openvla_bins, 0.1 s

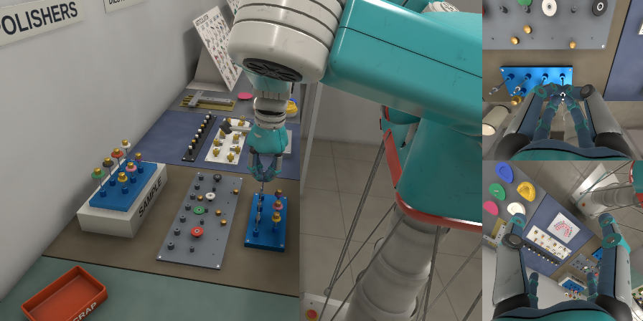R 168 -345 831, -4 84 55, -26 52 -81, 126, tips 0 -73 123, 72 0 123, 0 72 123, -72 0 123. L 50 32 700, -5 83 55, -59 -47 66, 3, tips 0 9 123, 8 0 123, 0 -8 123, -8 0 123. Camera 1341, 4 -84 -55

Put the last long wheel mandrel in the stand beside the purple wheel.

128 128 128 128 128 128 255 128 128 128 128 128 128 128 128 128 128 128 128 128 130 128 128 128 128 0 128 128 128 128 128 128 128 128 128 128 128 128
